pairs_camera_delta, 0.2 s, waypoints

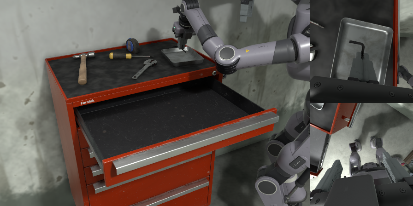R 391 -372 1334, 2 88 48, 45 -44 78, 94. L 119 -260 1402, -10 58 81, 95 -17 24, 4. Camera 628, -2 -88 -48

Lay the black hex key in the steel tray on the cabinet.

R: position x=+0 y=+0 z=+0 | L: position x=+1 y=+8 z=+20 rotation rx=+0.6 ry=+1.5 rz=+0.8 grip=-4
